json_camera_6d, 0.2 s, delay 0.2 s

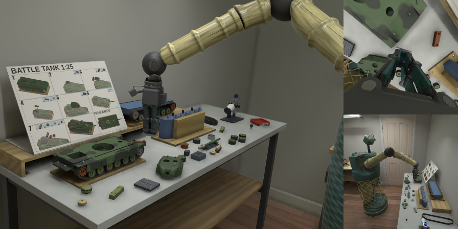R -77 45 1270, -7 96 27, 22 -25 94, 13. Camera 512, 7 -96 -26
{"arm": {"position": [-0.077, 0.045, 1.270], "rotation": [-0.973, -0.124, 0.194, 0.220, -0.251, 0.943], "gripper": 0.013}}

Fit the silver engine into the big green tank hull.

{"arm": {"position": [-0.135, 0.048, 1.219], "rotation": [-0.995, -0.042, -0.092, -0.077, -0.276, 0.958], "gripper": 0.011}}
